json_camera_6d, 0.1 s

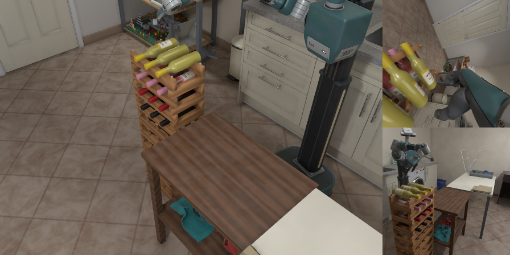R -90 -467 1626, 37 39 84, -70 -47 53, 75, tips 15 2 125, 21 92 126, 4 92 125, -13 93 122, -28 94 107. Base. Camera 1146, -1 -74 -67
{"arm": {"position": [-0.090, -0.467, 1.626], "rotation": [-0.605, 0.790, -0.102, -0.704, -0.470, 0.533], "gripper": 0.075, "thumb": [0.015, 0.002, 0.125], "index": [0.021, 0.092, 0.126], "middle": [0.004, 0.092, 0.125], "ring": [-0.013, 0.093, 0.122], "little": [-0.028, 0.094, 0.107]}, "base": [0.000, 0.000, 0.000]}

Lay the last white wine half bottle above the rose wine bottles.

{"done": true}
